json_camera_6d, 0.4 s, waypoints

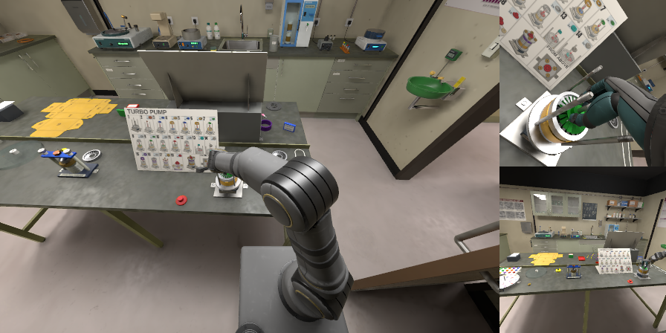R -103 11 721, 0 60 80, 4 -80 60, 18, tips 13 22 105, 18 51 106, 3 53 106. Base. Head 0 50. Camera 688, 0 -64 -77
{"arm": {"position": [-0.103, 0.011, 0.721], "rotation": [-0.999, -0.033, 0.024, 0.041, -0.798, 0.601], "gripper": 0.018, "thumb": [0.013, 0.022, 0.105], "index": [0.018, 0.051, 0.106], "middle": [0.003, 0.053, 0.106]}, "base": [0.000, 0.000, 0.000], "head": [0.001, 0.872]}

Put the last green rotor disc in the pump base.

{"arm": {"position": [-0.103, 0.011, 0.721], "rotation": [-0.999, -0.034, 0.024, 0.042, -0.798, 0.602], "gripper": 0.025, "thumb": [0.013, 0.018, 0.105], "index": [0.018, 0.055, 0.106], "middle": [0.003, 0.056, 0.106]}, "base": [0.000, 0.000, 0.000], "head": [0.002, 0.872]}
